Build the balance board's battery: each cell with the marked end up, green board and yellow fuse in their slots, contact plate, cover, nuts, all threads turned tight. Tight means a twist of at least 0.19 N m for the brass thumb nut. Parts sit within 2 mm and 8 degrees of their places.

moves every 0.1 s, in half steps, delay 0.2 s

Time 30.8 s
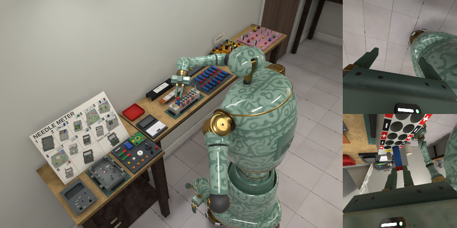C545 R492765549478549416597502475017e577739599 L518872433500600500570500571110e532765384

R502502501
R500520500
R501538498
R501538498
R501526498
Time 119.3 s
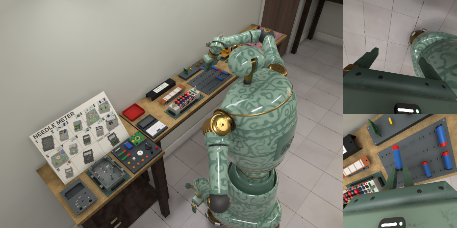C545 R538763611474596508584518551017e623710613 L518872433500600500570500571110e532765384

R465460441451528494500
R464468443452528492500
R464476443452528492500
R464484443454528494500e472522500
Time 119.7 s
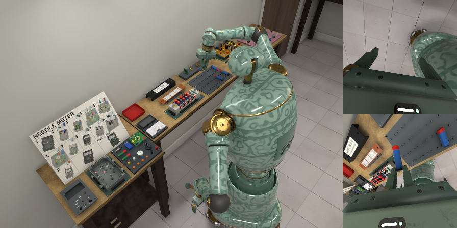C545 R532754600479596480593526527017e615709613 L518872433500600500570500571110e532765384

R464490443453530495500e476526501
R461496443451528494500
R463500444452528492500
R461500443452528492500
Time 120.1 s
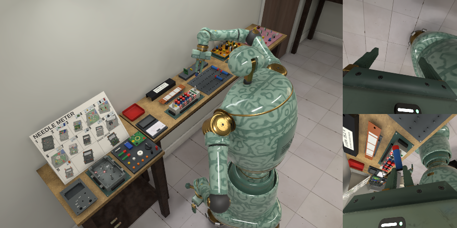C545 R524750587478585451597524497017e608713613 L518872433500600500570500571110e532765384

R461498446453528495500
R461498446453530495500
R468512457460524496500
R481536472474514497500
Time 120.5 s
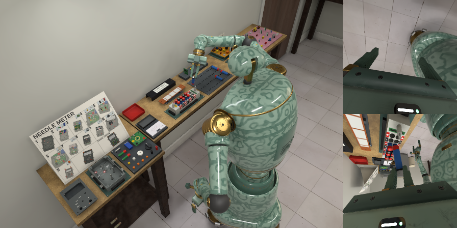C545 R516750575471564429595511471017e604723613 L518872433500600500570500571110e532765384

R491540485488508498500
R497522495
hold
hold
